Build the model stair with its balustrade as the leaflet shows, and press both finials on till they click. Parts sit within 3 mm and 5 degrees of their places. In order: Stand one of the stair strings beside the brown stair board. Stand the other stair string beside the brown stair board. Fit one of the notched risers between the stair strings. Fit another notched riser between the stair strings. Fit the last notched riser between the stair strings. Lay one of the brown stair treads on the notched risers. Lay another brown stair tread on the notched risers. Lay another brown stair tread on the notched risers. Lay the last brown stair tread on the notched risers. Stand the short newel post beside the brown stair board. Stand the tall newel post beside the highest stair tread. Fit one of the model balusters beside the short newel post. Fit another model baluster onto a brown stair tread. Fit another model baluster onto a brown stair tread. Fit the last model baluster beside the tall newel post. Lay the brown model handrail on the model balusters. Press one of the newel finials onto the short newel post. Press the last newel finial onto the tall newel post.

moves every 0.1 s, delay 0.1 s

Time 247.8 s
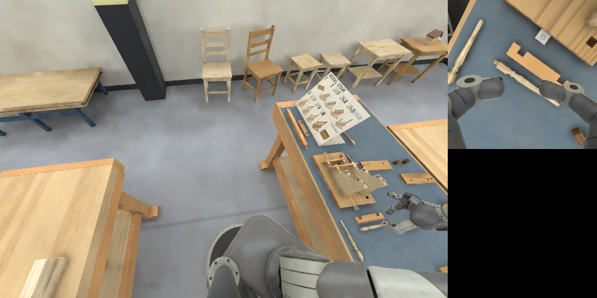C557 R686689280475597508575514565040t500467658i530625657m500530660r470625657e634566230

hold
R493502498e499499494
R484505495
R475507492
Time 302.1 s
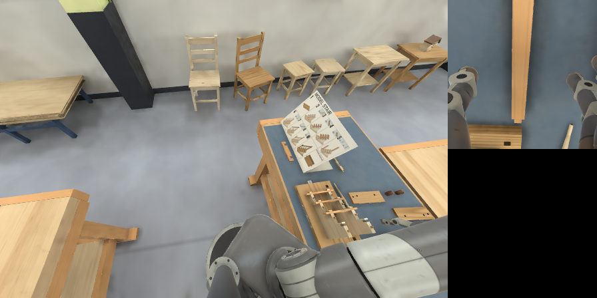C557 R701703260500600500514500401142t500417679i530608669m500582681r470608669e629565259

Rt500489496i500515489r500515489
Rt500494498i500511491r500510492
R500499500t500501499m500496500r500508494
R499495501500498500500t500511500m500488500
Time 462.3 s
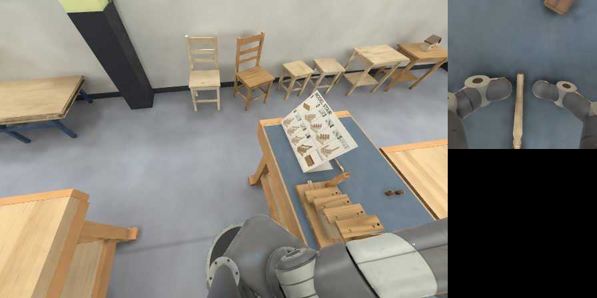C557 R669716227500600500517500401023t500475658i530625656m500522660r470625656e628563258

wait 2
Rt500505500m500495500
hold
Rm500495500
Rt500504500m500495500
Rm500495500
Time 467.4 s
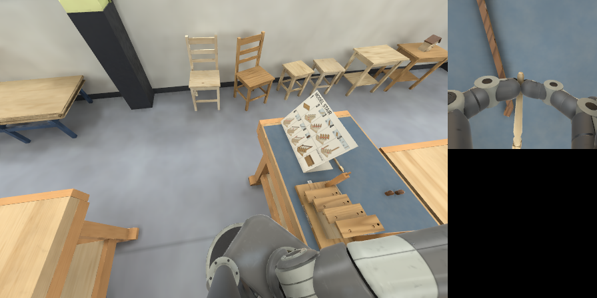C557 R731672229533594501513497401000t500485658i530601673m500508660r470601673e625560259

R520500561503507482500
R516498560503509482500
R509497561504511482500
R502496559504512482500
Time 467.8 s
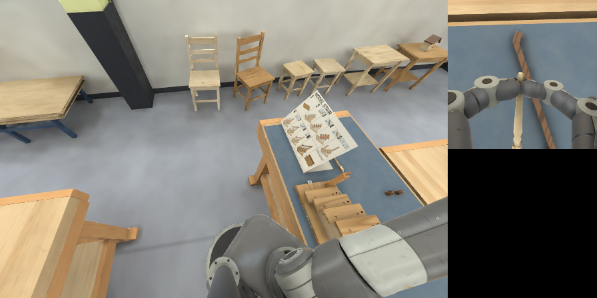C557 R740671255556583501501500400000t500485658i530601673m500508660r470601673e619559271

R494494556503513482500
R486494551503515483500
R477493546502515484500e477495524
R469493541501516484500
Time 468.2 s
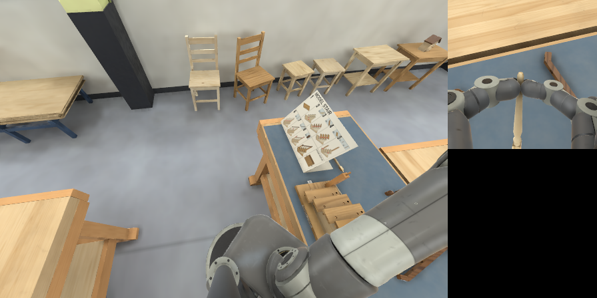C557 R737668278574566491482508402000t500485658i530601673m500508660r470601673e610557282

R460492533500516485500
R452493528498516487500
R446491522496515487500
R441490516495515488500
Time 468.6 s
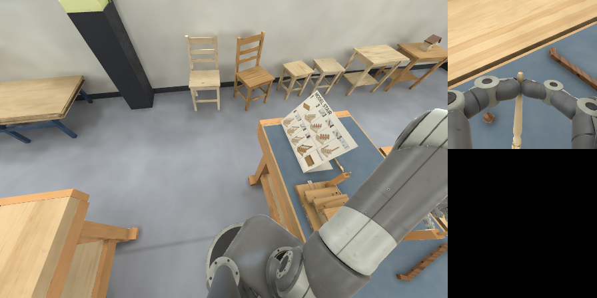C557 R719664292582550473462514409000t500485658i530601673m500508660r470601673e594557297

R438488512494514489500
R437487509492513490500
R440486506491511491500
R443485504490509491500i500499501m500495497r500499501
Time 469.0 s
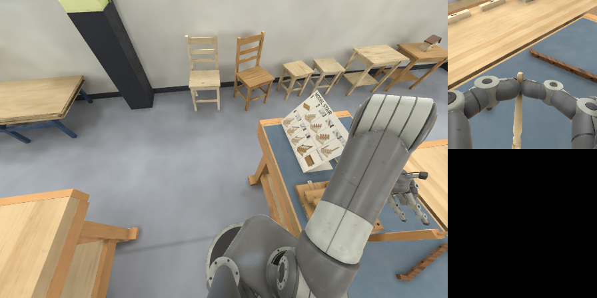C557 R692658297583533454448513416000t500485658i530601673m500508660r470601673e577558306

R441482502489507491500
R439480502488506492500e461503510
R442479502487506492500e463505509
R450482502487505493500e465508509
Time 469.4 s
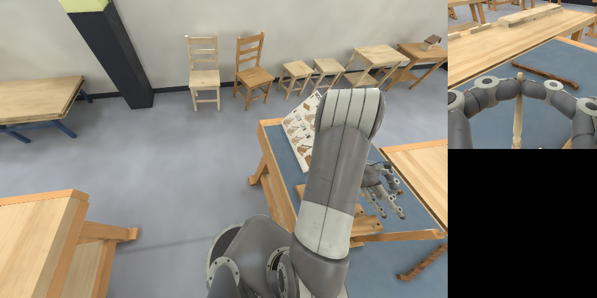C557 R667650298581516444442507419000t500485658i530600674m500508660r470600674e559558310

R463490500489503494500e473510509
R475498498492502495500
R488504496495502497500
R497508495
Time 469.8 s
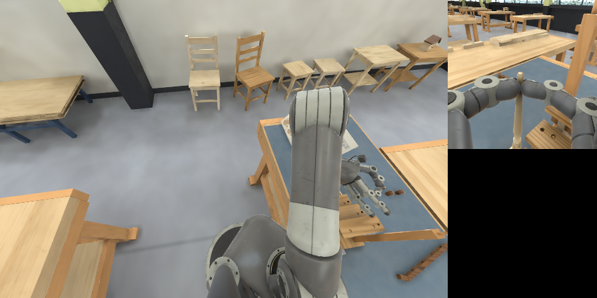C557 R652646299580502441441501420000t500485658i530600674m500508660r470600674e551562313

R501508496499501499500
R501506498
R501503499
hold
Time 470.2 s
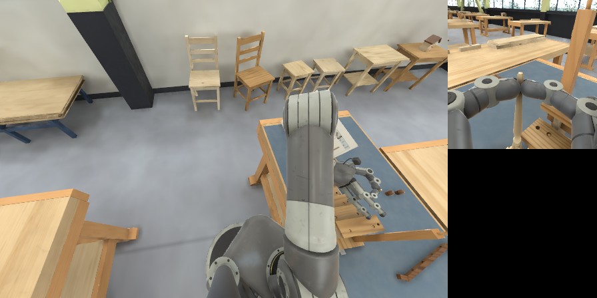C557 R652649297580500440440500420000t500485658i530600674m500508660r470600674e551565315

hold
hold
R500501499
R499502498499499501500
R499504498
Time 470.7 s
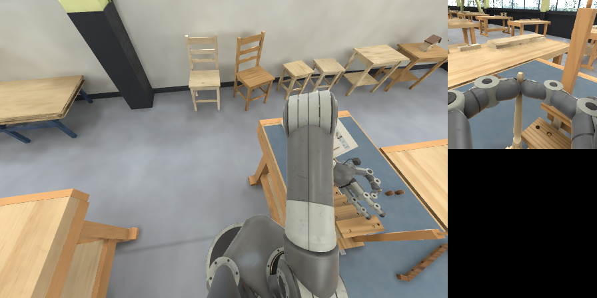C557 R652649297580500440440500420000t500485658i530600674m500508660r470600674e551565315

R500506499
R500507500
R500505500
R500504500
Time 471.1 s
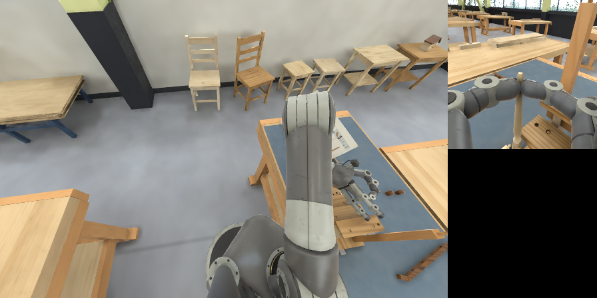C557 R652652297580500440440499420000t500485658i530600674m500508660r470600674e551567316

R500504500
hold
R500503500
hold
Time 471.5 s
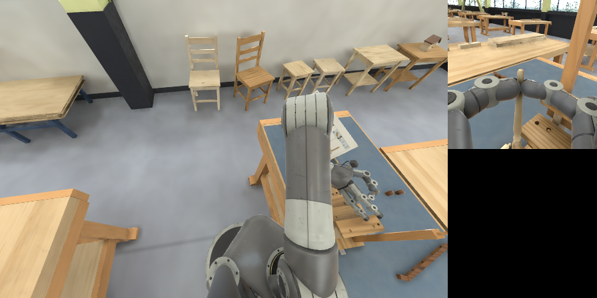C557 R652653297580500440440499420000t500485658i530600674m500508660r470600674e551568317

hold
hold
R500498500
R500496500
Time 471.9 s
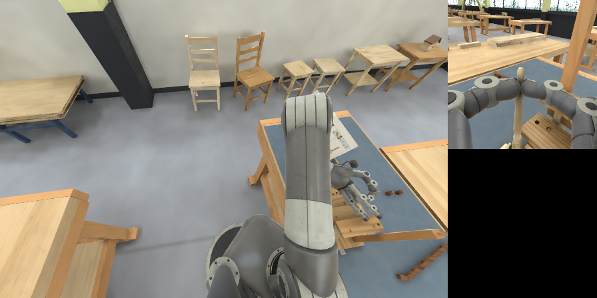C557 R652653297580500440440499420000t500485658i530600674m500508660r470600674e551568317

R500494500
R500494500
hold
R500499500
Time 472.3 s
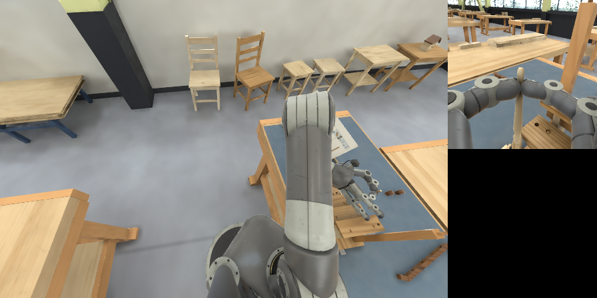C557 R652651297580500440440499420000t500485658i530600674m500508660r470600674e551566316

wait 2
R500500500
R499501501
R499504501
R499506501
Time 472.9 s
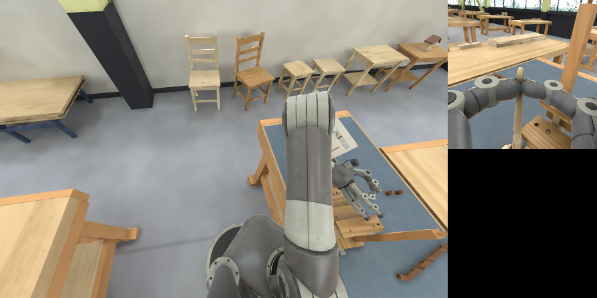C557 R651652297580500440440499420000t500485658i530600674m500508660r470600674e551567316

R500506500
R500505500
R500504500
R500503500
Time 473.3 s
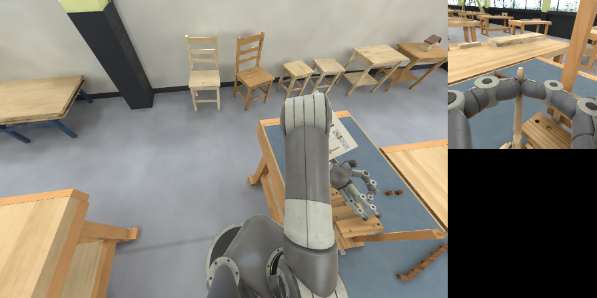C557 R651654297580500440440499420000t500485658i530600674m500508660r470600674e551568318

R500503500
R500503500
R500503500
hold
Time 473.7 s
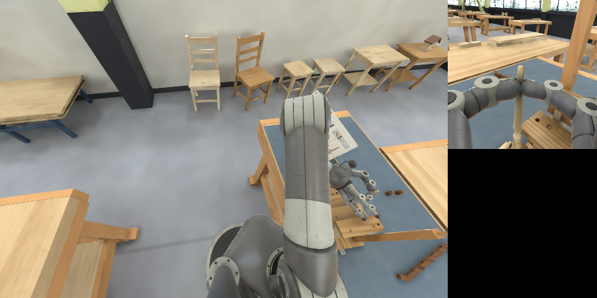C557 R652654297580500440440499420000t500485658i530600674m500508660r470600674e551569318

hold
hold
hold
R500498500
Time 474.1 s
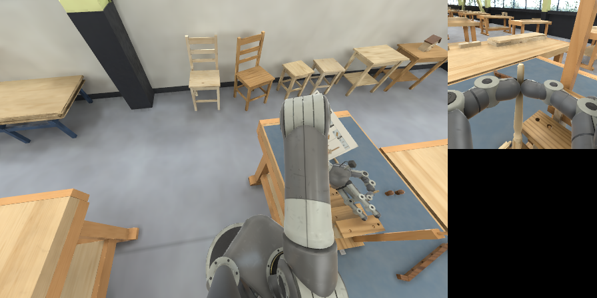C557 R652654297580500440440499420000t500485658i530600674m500508660r470600674e551569318

R500495500
R500493499
R500494499
R500496500
